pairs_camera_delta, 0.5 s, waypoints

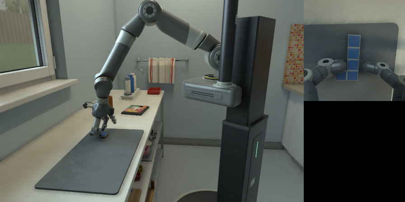R -274 167 1142, -13 93 34, 21 -31 93, 29, tips 0 -27 158, 30 124 157, 0 25 160, -30 125 157. Camera 479, -1 -97 -26

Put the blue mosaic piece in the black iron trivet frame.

position x=-1 y=+2 z=+0 rotation rx=+0.0 ry=+0.0 rz=+0.1 grip=-10 thumb thumb_x=+0 thumb_y=+5 thumb_z=+0 index index_x=+0 index_y=+0 index_z=+0 middle middle_x=+0 middle_y=-4 middle_z=+0 ring ring_x=+0 ring_y=+0 ring_z=+0
